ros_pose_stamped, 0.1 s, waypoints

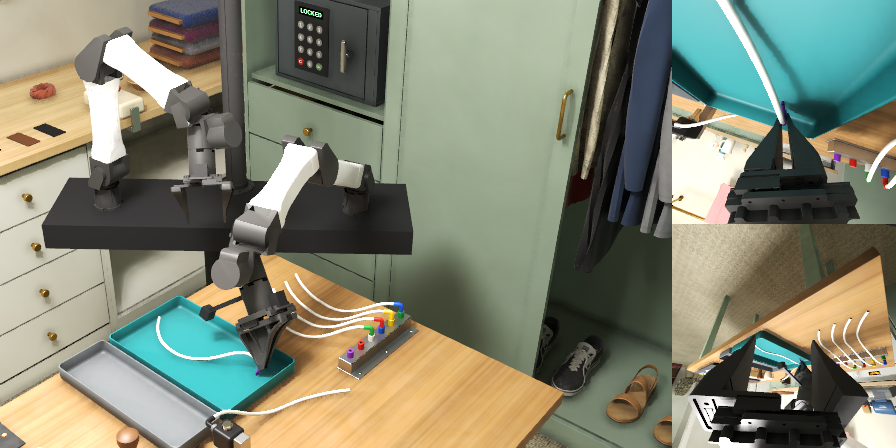R 266 -33 123, 51 6 -86, -8 100 3, 75. L 637 111 29, 56 36 -75, -80 49 -36, 7. Camera 1878 222 1056, -86 1 -50, 0 100 2
right_pose: {position: {x: 0.2660, y: -0.0327, z: 0.1234}, orientation: {x: -0.033, y: 0.964, z: 0.024, w: 0.264}}
right_gripper: {position: 0.0750}
left_pose: {position: {x: 0.6371, y: 0.1114, z: 0.0293}, orientation: {x: -0.506, y: 0.786, z: 0.001, w: 0.355}}
left_gripper: {position: 0.0074}

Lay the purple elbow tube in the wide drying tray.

right_pose: {position: {x: 0.2665, y: -0.0324, z: 0.1237}, orientation: {x: -0.031, y: 0.964, z: 0.025, w: 0.264}}
left_pose: {position: {x: 0.6370, y: 0.1114, z: 0.0296}, orientation: {x: -0.507, y: 0.785, z: -0.001, w: 0.356}}
left_gripper: {position: 0.0036}
